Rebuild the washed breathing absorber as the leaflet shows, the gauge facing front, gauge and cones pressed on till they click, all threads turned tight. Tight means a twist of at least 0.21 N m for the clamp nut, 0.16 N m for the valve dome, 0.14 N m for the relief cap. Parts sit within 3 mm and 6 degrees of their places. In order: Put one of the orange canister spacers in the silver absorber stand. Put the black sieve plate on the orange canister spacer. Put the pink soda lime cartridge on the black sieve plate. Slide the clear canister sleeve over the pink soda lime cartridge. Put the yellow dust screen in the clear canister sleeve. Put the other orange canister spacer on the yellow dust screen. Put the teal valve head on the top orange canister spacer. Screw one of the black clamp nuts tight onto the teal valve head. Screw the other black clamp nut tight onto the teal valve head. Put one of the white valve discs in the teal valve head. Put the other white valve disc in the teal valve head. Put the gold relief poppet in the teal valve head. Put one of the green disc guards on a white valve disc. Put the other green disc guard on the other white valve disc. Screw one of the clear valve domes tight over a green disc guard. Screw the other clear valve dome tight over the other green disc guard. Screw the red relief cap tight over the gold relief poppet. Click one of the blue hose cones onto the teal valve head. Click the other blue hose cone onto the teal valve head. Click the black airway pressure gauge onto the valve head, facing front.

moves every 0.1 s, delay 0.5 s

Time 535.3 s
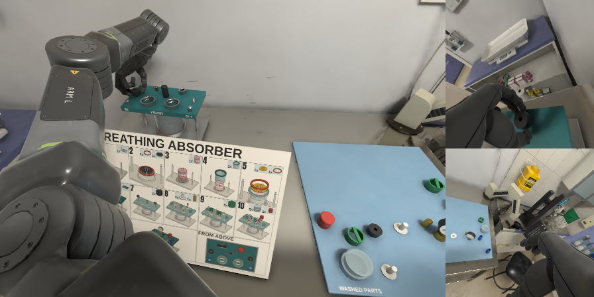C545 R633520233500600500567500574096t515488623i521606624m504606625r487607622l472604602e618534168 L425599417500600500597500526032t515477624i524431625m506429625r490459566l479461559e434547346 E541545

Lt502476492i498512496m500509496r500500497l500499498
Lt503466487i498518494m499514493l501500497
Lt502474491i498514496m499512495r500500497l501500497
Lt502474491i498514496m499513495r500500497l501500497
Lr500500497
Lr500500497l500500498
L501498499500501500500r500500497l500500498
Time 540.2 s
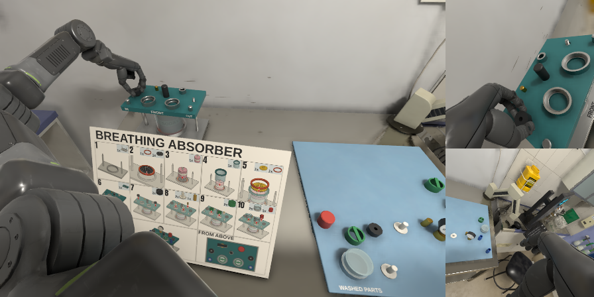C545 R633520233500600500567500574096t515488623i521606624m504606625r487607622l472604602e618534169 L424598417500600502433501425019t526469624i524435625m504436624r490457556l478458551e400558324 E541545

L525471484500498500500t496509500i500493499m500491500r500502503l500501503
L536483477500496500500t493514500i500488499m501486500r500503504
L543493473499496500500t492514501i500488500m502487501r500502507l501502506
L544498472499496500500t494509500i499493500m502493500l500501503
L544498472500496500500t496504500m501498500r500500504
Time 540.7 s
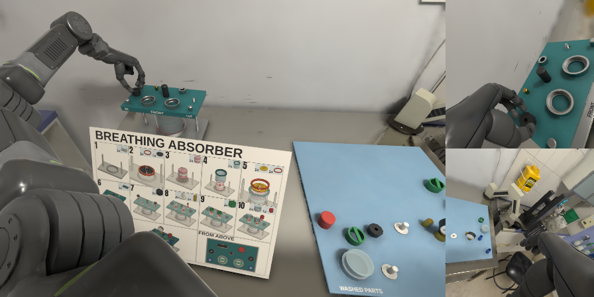C545 R633520233500600500567500574096t515488623i521606624m504606625r487607622l472604602e618534168 L425593417500600501431501427023t526472624i525432626m504434625r490457556l478458551e401557325 E541545

L545498472500496500500r500500502l500500502e498506496
L545498472499496500500r500500502
L545497472499496499500t499500500r500500502
L545498472500496499500t499500500l501500502
L545498472500496500500
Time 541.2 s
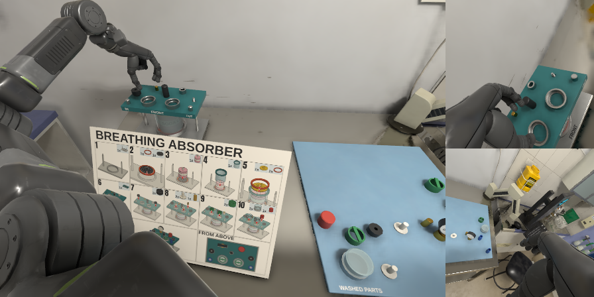C545 R633520233500600500567500574096t515488623i521606624m504606625r487607622l472604602e618534169 L443585405500600501436500423052t518486625i524419625m505419625r490460562l478460556e397561321 E541545

L544498472499496500500
L545497472499496500500
L544498472500496500500
L544498473500495499500l500501500
L543499473500495499500
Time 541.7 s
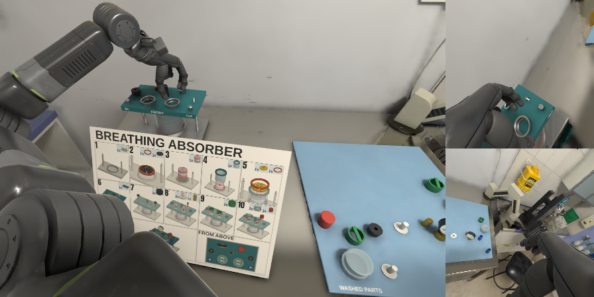C545 R633520233500600500567500574096t515488623i521606624m504606625r487607622l472604602e618534169 L466584390500600501442501418053t515488624i523419625m506419625r490460566l478460558e397561321 E541545

L539501475500496500500e525479519
L533507479
L525517485500498500500
L515526490
L507524495499500499500
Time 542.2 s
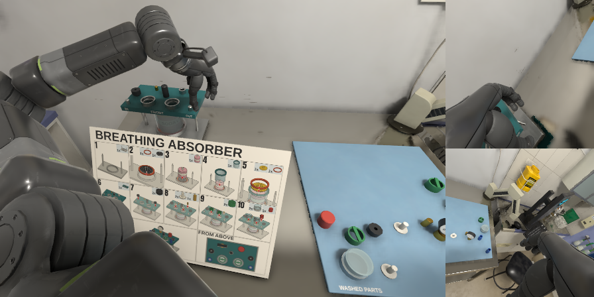C545 R633520233500600500567500574096t515488623i521606624m504606625r487607622l472604602e618534169 L490583374500600501449501414053t515488624i523419625m506419625r490460566l479461559e404554329 E541545

L501516499
hold
L499501500
hold
hold
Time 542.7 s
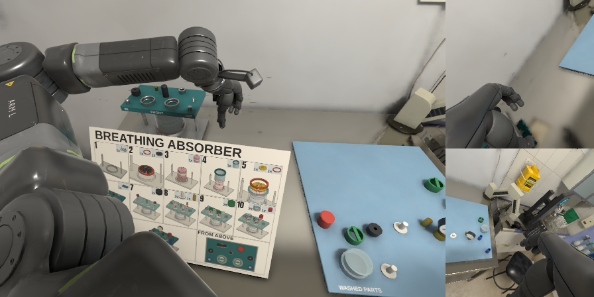C545 R633520233500600500567500574096t515488623i521606624m504606625r487607622l472604602e618534169 L505590364499600501453501412053t515488624i523419625m506419625r490460566l479461559e414547337 E541545

hold
hold
L499499501
hold
hold
hold
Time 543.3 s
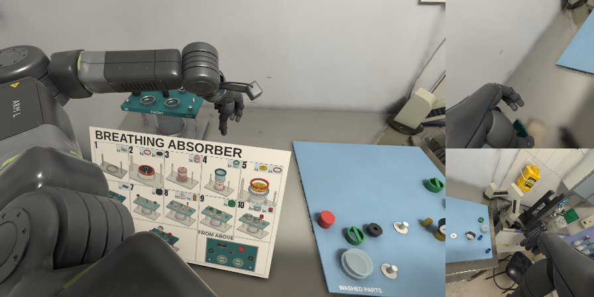C545 R633520233500600500567500574096t515488623i521606624m504606625r487607622l472604602e618534169 L506595364500600500453500412053t515488624i523419625m506419625r490460566l479461559e414548337 E541545

B500497502
B499486510
B497472520
L504498495 B496460528
B497454531
B497456530
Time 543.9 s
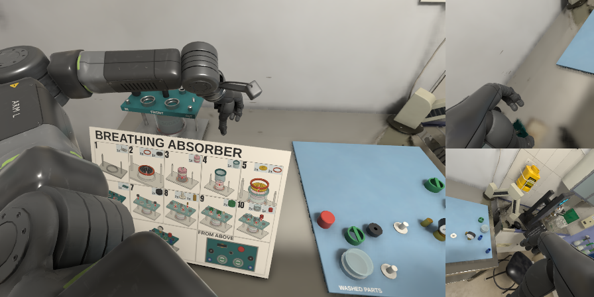C545 R633520233500600500567500574096t515488623i521606624m504606625r487607622l472604602e618534169 L505595364500600500453500412053t515488624i523419625m506419625r490460566l479461559e414548336 E541545

B497466524
B498480515
L493503508
hold
hold
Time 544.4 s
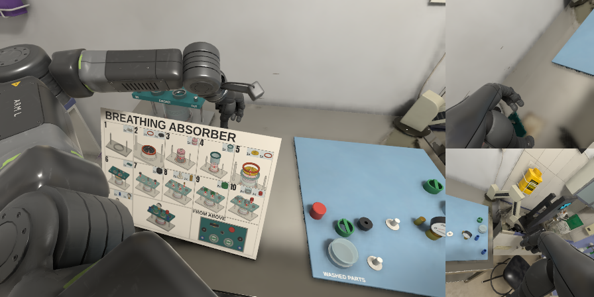C545 R634520232500600501567500574096t515488623i521606624m504606625r487607622l472604602e616535169 L506594363500600501453501412053t515488624i523419625m506419625r490460566l479461559e415548340 E541545

hold
hold
hold
hold
hold
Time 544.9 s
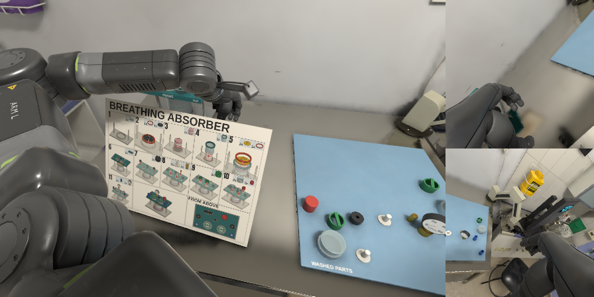C545 R632519234500600500567500574096t515488623i521606624m504606625r487607622l472604602e618533169 L504595365500600500453500412053t515488624i523419625m506419625r490460566l479461559e414549335 E541545

hold
hold
hold
hold
Le500493499
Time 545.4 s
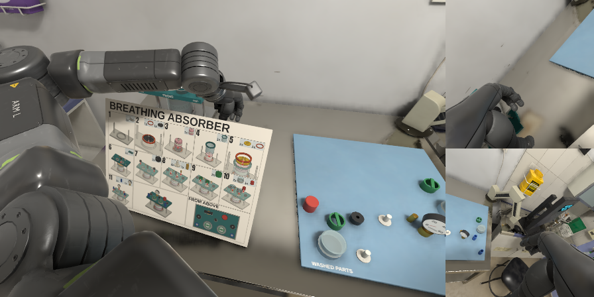C545 R633520233500600500567500574096t515488623i521606624m504606625r487607622l472604602e617534169 L505594364500600501453500412053t515488624i523419625m506419625r490460566l479461559e414548337 E541545

hold
Le501491499
Le500488498
hold
hold
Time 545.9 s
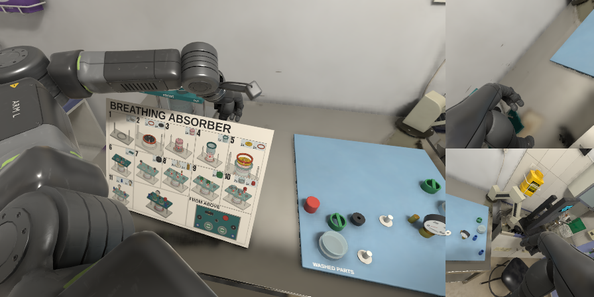C545 R633520233500600500567500574096t515488623i521606624m504606625r487607622l472604602e618534169 L505595364500600500453500412053t515488624i523419625m506419625r490460566l479461559e414548336 E541545

hold
hold
L504490499
L510483498
L525489495500499500500e525487513
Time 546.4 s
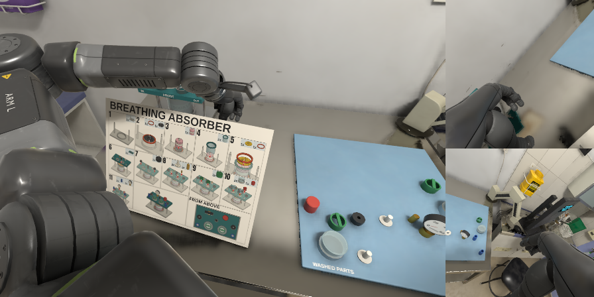C545 R633520233500600500567500574096t515488623i521606624m504606625r487607622l472604602e618534169 L505594364500600500453500412053t515488624i523419625m506419625r490460566l479461559e414543336 E541545

L541500492500498500500e541483520
L549508489e552479520
L551510487500498500500
L550512483500498500500
L547512480500498500500
L545511478500498499500
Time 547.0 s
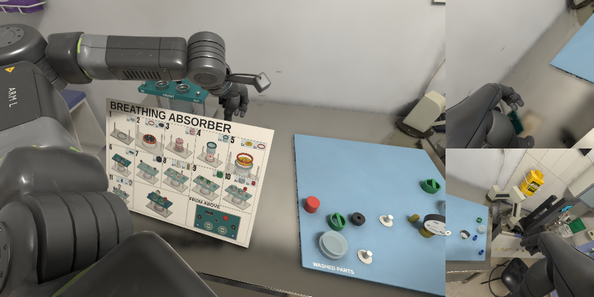C545 R633519233500600500567500574096t515488623i521606624m504606625r487607622l472604602e618534169 L511590363500600500453500412053t515488624i523419625m506419625r490460566l479461559e420540338 E541545

L544511475500498499500e557494502
L543511473500498499500e558495497
L541512471500498500500e556498494
L539513468500498500500e555503491
L538511467501498499500e553505488
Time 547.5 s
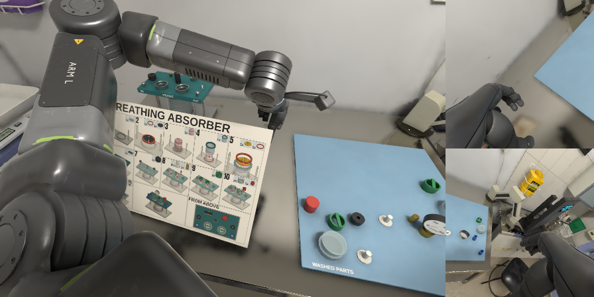C545 R633520233500600500567500574096t515488623i521606624m504606625r487607622l472604602e618534169 L536596354499600500456500410053t515488624i523419625m506419625r490460566l479461559e449531346 E541545

L537511467500498499500e551507485
L537511466500498499500e549508482
L537512466500498499500e548510479
L536513467500498500500e545512477
L531516472500498500500e539515478
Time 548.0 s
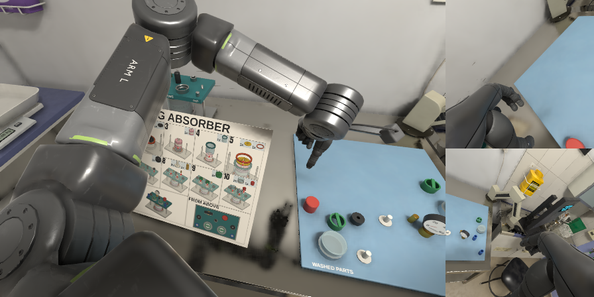C545 R633520233500600500567500574096t515488623i521606624m504606625r487607622l472604602e617534169 L560603339499600500460499408053t515488624i523419625m506419625r490460566l479461559e480530344 E541545

L524521478e531517481
L516528485e523520486
L509532491e517522490
L504528495e512519493
L500520498
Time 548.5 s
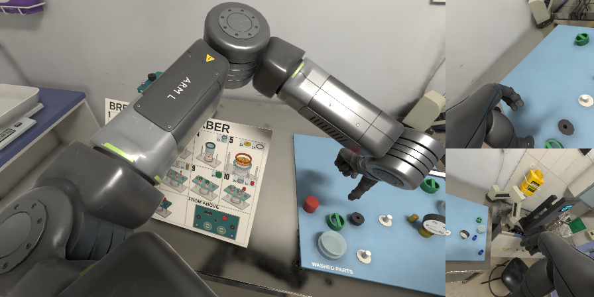C545 R633520233500600500567500574096t515488623i521606624m504606625r487607622l472604602e617534169 L580610321499600500464500407053t515488624i523419625m506419625r490460566l479461559e506535334 E541545

L499511500
hold
hold
L498498500
L498499500t500497500i500503500m501502500
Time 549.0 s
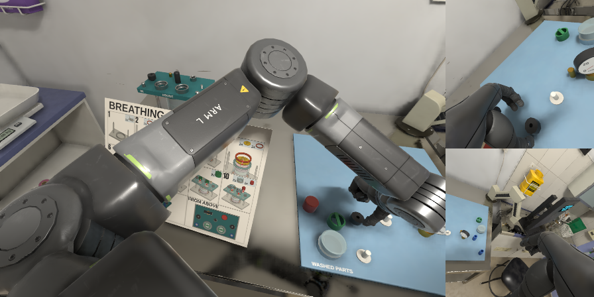C545 R632520233500600500567500574096t515488623i521606624m504606625r487607622l472604602e617534169 L589625313499600500465500406053t515488624i523419625m506419625r490460566l479461559e517545327 E541545

L496504498500499499500t500495500i500505500m501505500
L495509497t500495500i500505500
L496511498t500496500i500505500m500505500
L497511499t500496500i500504500m500504500
L498506499t500496500i500504500m500504500
Lt500496500i500504500m500504500
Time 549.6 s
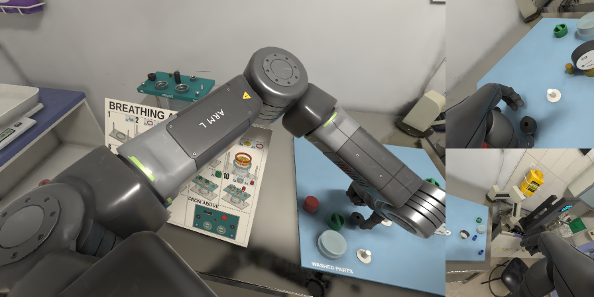C545 R632520233500600500567500574096t515488623i521606624m504606625r487607622l472604602e617534169 L589628313500600500465500406053t515487624i523419625m506419625r490460566l479461559e518547327 E541545

L499499500t500496500i500504500m500504500
Lt500496500i500504500m500504500
Lt500496500i500504500m500504500
Lt500496500i500504500m500504500
Lt500496500i500504500m500504500
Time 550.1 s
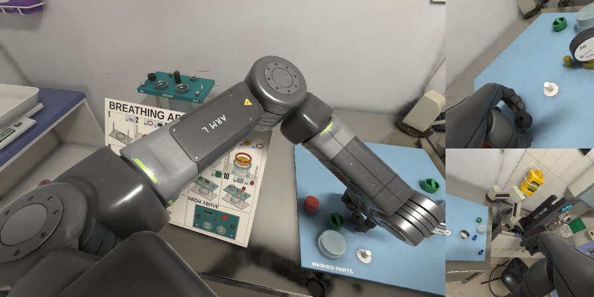C545 R632520233500600500567500574096t515488623i521606624m504606625r487607622l472604602e617534169 L588633312500600500465500406038t515480624i523427625m507427625r490460566l479461559e518550327 E541545

Lt500501500i500504500m500505500
Lt500496499i500501499m500501499
Lt501487497i499504499m499504498r500500498l500499498
Lt502478494i499506498m499506497r500500497l501500497
Li499508498m499508497l501499497
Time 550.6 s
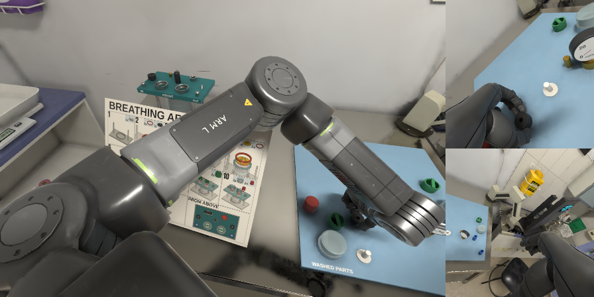C545 R632520233500600500567500574096t515488623i521606624m504606625r487607622l472604602e617534169 L588633312500600500465500406027t515475624i523433625m507433625r490460566l479461559e518550327 E541545

Li499511497m500509497r500500497l501499497
Lt501482495r500500497
L498499500l500500498
L497499499r500500497l500500498
hold
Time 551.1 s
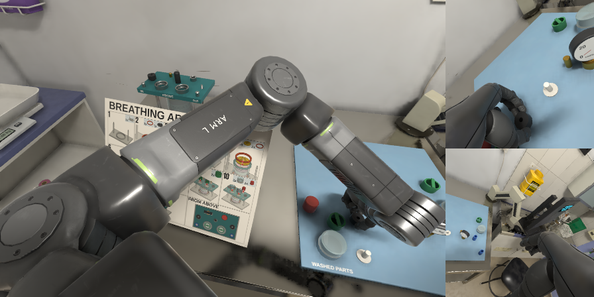C545 R632520233500600500567500574096t515488623i521606624m504606625r487607622l472604602e617534169 L588633312500600500466500406024t516473624i523434625m506434625r490460564l479461558e518550327 E541545

Lr500499497l500499498
hold
hold
L499489500r500499498l500499499
L497478502e497485501
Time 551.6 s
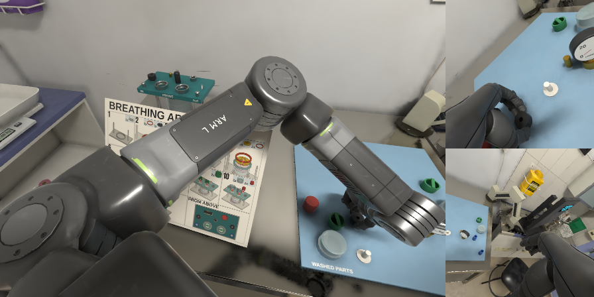C545 R632520233500600500567500574096t515488623i521606624m504606625r487607622l472604602e617534169 L588633312500600500466500406023t515472624i524434625m506435625r490460560l479460554e518550327 E541545

L489471511500497500500e489479507
L480469520500493500500r499499499e481479513
L471474529500490500500e474483518
L466482535500489500500e471487519
L464485538500488500500e468488519
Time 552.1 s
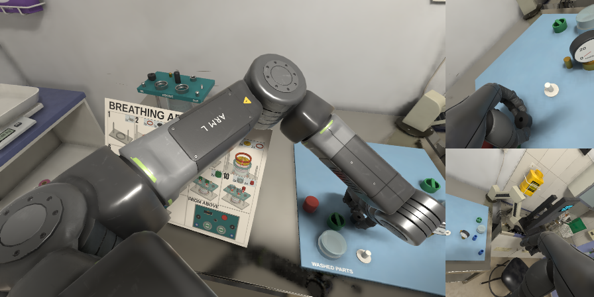C545 R632520233500600500567500574096t515488623i521606624m504606625r487607622l472604602e617534169 L587630312500600500466500406023t515473624i524434625m506435625r490458557l478459552e518549327 E541545

L464486537500488500500e468489517
L464485536500488500500e467490515
L464485537500488501500e466492514
L464485537500488501500e466492512
L464485537500488500500e466492510
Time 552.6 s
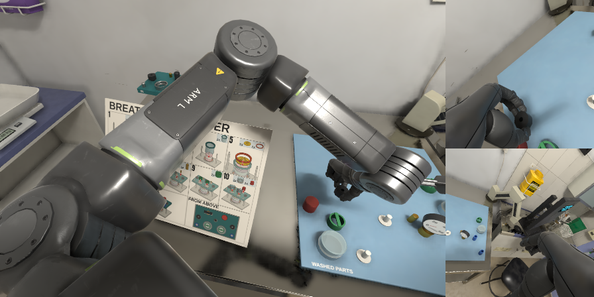C545 R632520233500600500567500574096t515488623i521606624m504606625r487607622l472604602e617534169 L575618326501600500480500402023t515473624i524434625m506435625r490458556l478458551e507540335 E541545

L464486537500488500500e467494508
L463485537500488500500e467496507
L464485536500488500500e468496505
L464485537500488500500e470496503
L464486537500488501500e472497502
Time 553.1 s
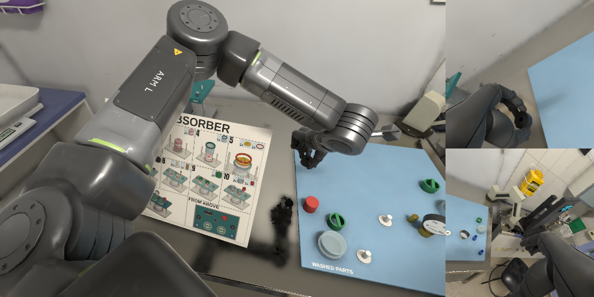C545 R633520233500600500567500574096t515488623i521606624m504606625r487607622l472604602e617534169 L557610346500600500503500400023t515473624i524434625m506435625r490458556l478458551e488535343 E541545

L464485537501487500500
L464485537501488500500
L464486537500488500500
L464486537500488500500e480499499
L465485536500488500500e483497498
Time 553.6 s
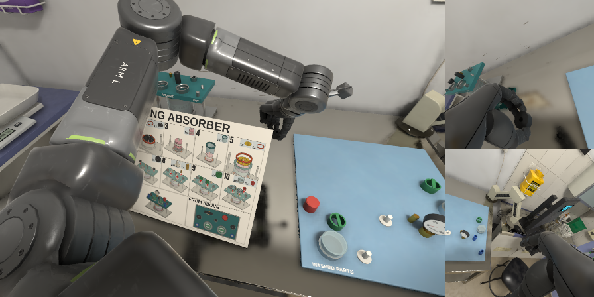C545 R633520233500600500567500574096t515488623i521606624m504606625r487607622l472604602e618534169 L538603367500600500525499403023t515473624i524434625m506435625r490458556l478458551e470532347 E541545

L465484536501488500500e485498498
L464486536501488501500
L464486536500488501500
L465485536500488500500
L465485536501488500500
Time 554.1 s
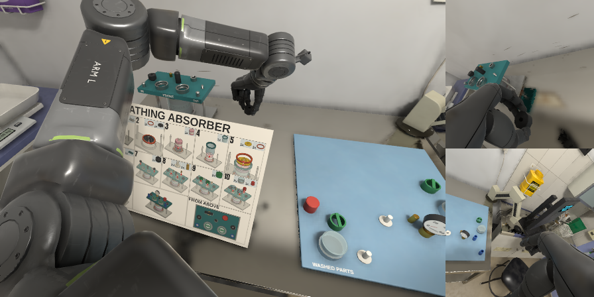C545 R633520233500600500567500574096t515488623i521606624m504606625r487607622l472604602e618534169 L520596387501600500547499411023t515473624i524434625m506435625r490458556l478458551e456532347 E541545

L465486537501488500500e502499500
L466486535501488500500e508498501
L468487533501489500500
L471497529500491501500
L477507523500494500500t503482495i498511497r500499500
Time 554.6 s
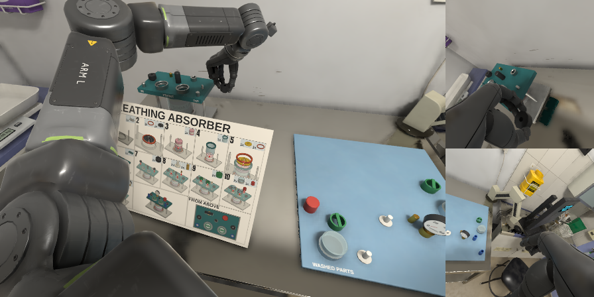C545 R633520233500600500567500574096t515488623i521606624m504606625r487607622l472604602e618534169 L501588407500600500565500424023t515473624i524434625m506435625r490458556l478458551e450532347 E541545

L487514513501497500500
L495515504
L499509500
hold
L500499498
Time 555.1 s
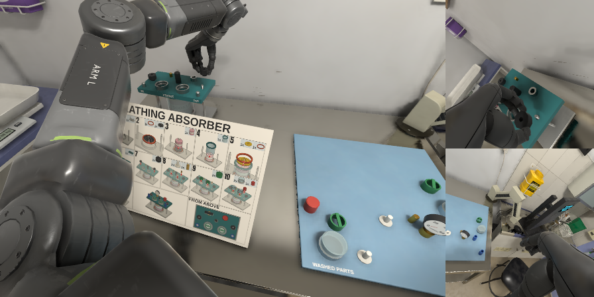C545 R633520233500600500567500574096t515488623i521606624m504606625r487607622l472604602e618534169 L484584425500600499579500438023t515473624i524434625m506435625r490458556l478458551e454534348 E541545

hold
hold
L499501499
L500503500
L500504500501500500500
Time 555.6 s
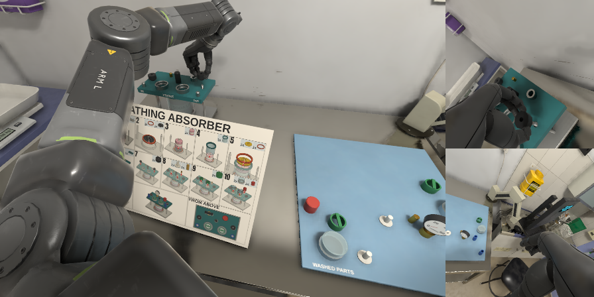C545 R633520233500600500567500574096t515488623i521606624m504606625r487607622l472604602e618534169 L482589428500600500580500440023t516473624i523434625m506435625r490457556l478458551e455537348 E541545

L500503499t501481494
L499503499
L499504500501499500500
L500504500
L500504500
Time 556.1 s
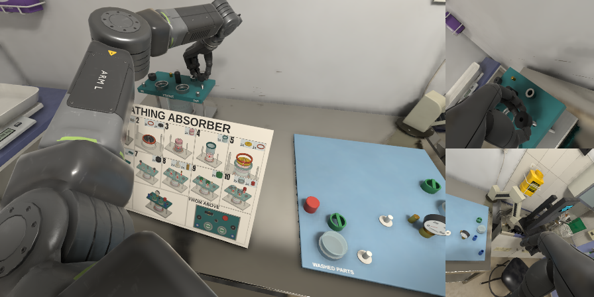C545 R633520233500600500567500574096t515488623i521606624m504606625r487607622l472604602e618534169 L483591428500600500580500440023t516473624i523434625m506435625r490457556l478458551e455538349 E541545

L500504499
L499504499
L499503499501500500500
L499503499
L499504499
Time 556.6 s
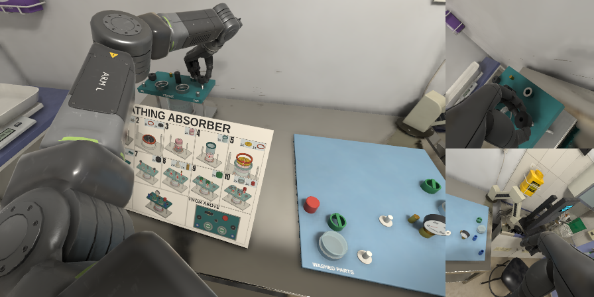C545 R633520233500600500567500574096t515488623i521606624m504606625r487607622l472604602e618534169 L483593428500600502580501440023t516473624i523434625m506435625r490457556l478458551e455539349 E541545

L499498499
L500495499
hold
hold
hold
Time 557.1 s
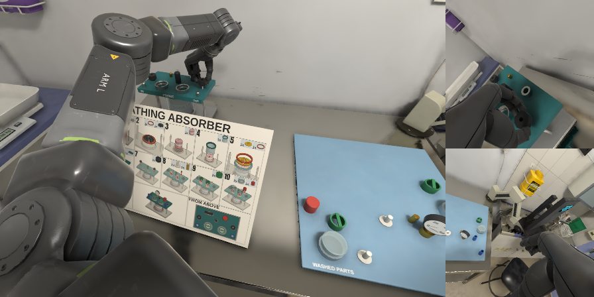C545 R633520233500600500567500574096t515488623i521606624m504606625r487607622l472604602e618534169 L483596428500600503580502440023t516473624i523434625m506435625r490457556l478458551e455540349 E541545

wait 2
L499500499
L499500500500501500500
L499501499
Lt501482494i498512496
hold
L500499498
L500500498
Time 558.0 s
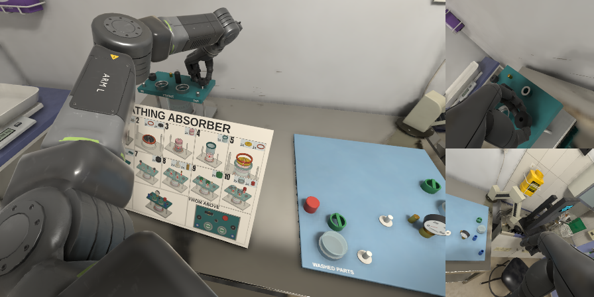C545 R633520233500600500567500574096t515488623i521606624m504606625r487607622l472604602e618534169 L483595428500600503580502440023t516473624i523434625m506435625r490457556l478458551e455540349 E541545

L501500499
L501500500
L500500500
hold
L498500499
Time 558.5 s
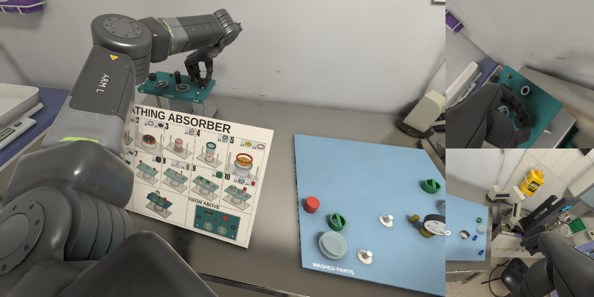C545 R633520233500600500567500574096t515488623i521606624m504606625r487607622l472604602e618534169 L483596428500600503580502440023t515473624i523434625m506435625r490457556l478458551e454540349 E541545

L498500499
L499500498
L500500498
L500500497
L501501497
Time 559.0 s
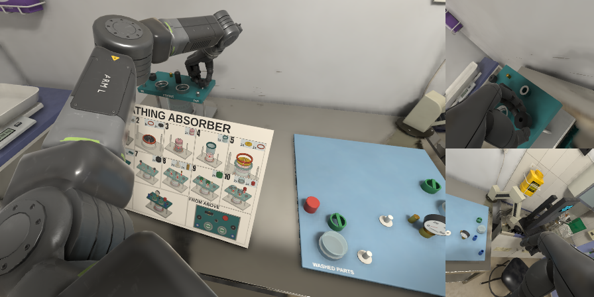C545 R633520233500600500567500574096t515488623i521606624m504606625r487607622l472604602e618534169 L483597429500600502580502440023t515473624i523435625m506435625r490457556l478458551e455541349 E541545

L502500498
L501500499
L500500499
hold
hold
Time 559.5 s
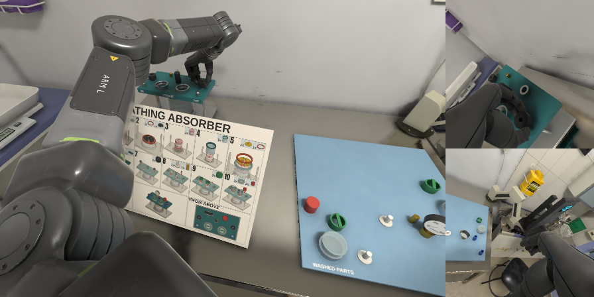C545 R633520233500600500567500574096t515488623i521606624m504606625r487607622l472604602e618534168 L483597428500600503580502440023t515472624i523434625m506435625r490457556l478458551e454541349 E541545

L500500499499513500500
L500500499499527500500
L500500499500533500500
L500500499500533500500
L500500499500533500500e469501492
L500500500500534500500
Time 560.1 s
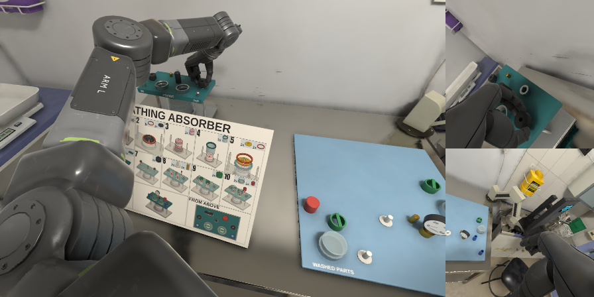C545 R633520233500600500567500574096t515488623i521606624m504606625r487607622l472604602e618534169 L483597429500600503580502440023t515472624i523434625m506435625r490457556l478458551e454541349 E541545

L501500499500534501500
L501500499500533501500
L501500500500533500500
L501500500500531500500
L501500499501520500500
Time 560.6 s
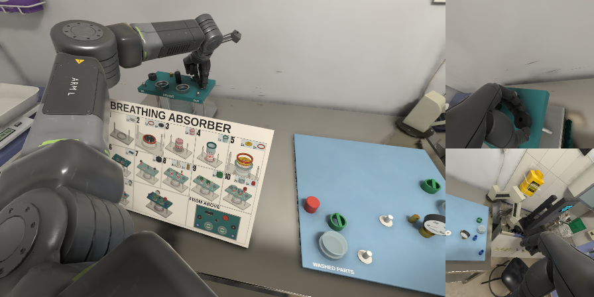C545 R633520233500600500567500574096t515488623i521606624m504606625r487607622l472604602e618534169 L483597429500600502536502407023t515473624i523434625m506435625r490457556l478458551e438541346 E541545

hold
L501500500
hold
L501500501499500500500t502486497i499508498m500506498
L502499507498500500500t501495499i500503499m500502499
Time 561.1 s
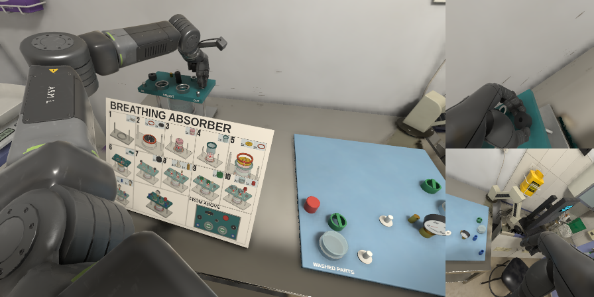C545 R633519233500600500567500574096t515488623i521606624m504606625r487607622l472604602e618534169 L483597429500600502477502403023t515473624i523435625m506435625r490457556l478458551e428545343 E541545

L503498514497500500500t500500499i500499500m500499500
L499498516t500499499i500497500m500497500
L495500516t500495499i500495501m500496501
L495500517t499492499i500496500m500496500
L499500518t499491499i500494500m500493500r500501501l500501501
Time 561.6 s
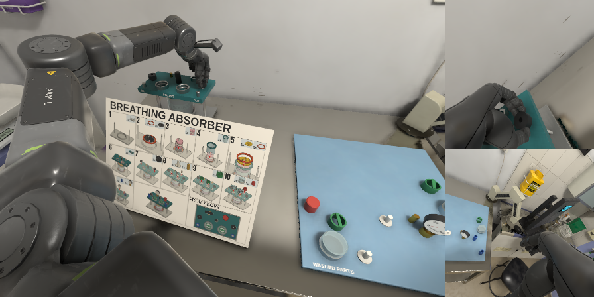C545 R633520233500600500567500574096t515488623i521606624m504606625r487607622l472604602e618534169 L483597429500600502471502404023t515473624i523435625m506435625r490457556l478458551e427546343 E541545

L506499516t502492499i500491500m500490500r500500503l500500503
L513499512t504492500i501492501m500492501r500502506l501502505e521498507
L517498505t507493500r500501503l500501503e516496504
L518497497t509494500r500503504l501502505
L516498489t512499501m500499500r500502504
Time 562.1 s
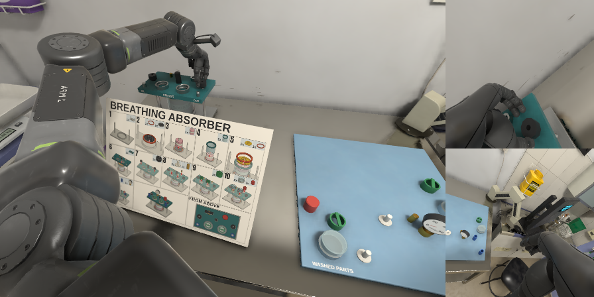C545 R633520233500600500567500574096t515488623i521606624m504606625r487607622l472604602e618534169 L482597435500600499471499404042t513490624i523432625m506433625r490457556l478458551e434546346 E541545

L510499484t511506502
L500499483t508510502
L492499485t503511502r500499501l500500501
L487499490t499507501r500499501
L485500495t495506500
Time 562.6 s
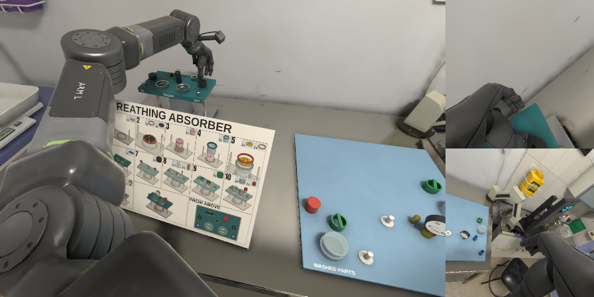C545 R633519233500600500567500574096t515488623i521606624m504606625r487607622l472604602e618534168 L486597439500600499470500405037t509475623i524423626m506423625r490459561l478460556e441545347 E541545

L486500502t493503500r500500501
L487499508t491502500
L492499513t490498500
L499499515t491493499
L506499515t494489499
